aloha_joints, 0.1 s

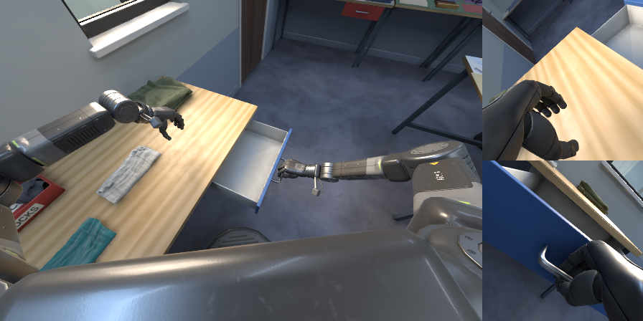R joints 60 51 -125 74 42 31 22, 403 -251 696, 18 29 -94, 50 80 34, 0, tips 16 48 121, 22 59 127, 4 50 123, -13 54 122, -28 66 109. L joints 68 52 -77 95 72 -49 8, 532 213 932, 0 0 -100, -81 58 0, 52, tips 15 -13 124, 21 -80 125, 4 -80 126, -13 -81 121, -28 -82 110. Torso joints 348. Base. Head -6 58. Camera 66 -8 1425, 52 -6 -85, -10 -99 0
[1.194, 0.915, -1.346, 1.654, 1.251, -0.857, 0.133, 0.54, 0.015, -0.013, 0.124, 0.021, -0.080, 0.125, 0.004, -0.080, 0.126, -0.013, -0.081, 0.121, -0.028, -0.082, 0.110, 1.052, 0.891, -2.174, 1.298, 0.726, 0.540, 0.376, 0.00, 0.016, 0.048, 0.121, 0.022, 0.059, 0.127, 0.004, 0.050, 0.123, -0.013, 0.054, 0.122, -0.028, 0.066, 0.109, 0.348, 0.000, 0.000, 0.000, -0.105, 1.007]

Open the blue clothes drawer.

[1.193, 0.914, -1.346, 1.653, 1.251, -0.857, 0.132, 0.54, 0.015, -0.013, 0.124, 0.021, -0.080, 0.125, 0.004, -0.080, 0.126, -0.013, -0.080, 0.121, -0.028, -0.082, 0.110, 1.050, 0.895, -2.171, 1.300, 0.728, 0.540, 0.372, 0.00, 0.015, 0.045, 0.121, 0.022, 0.061, 0.125, 0.004, 0.053, 0.123, -0.013, 0.057, 0.122, -0.028, 0.069, 0.109, 0.348, 0.000, 0.000, 0.000, -0.103, 1.005]
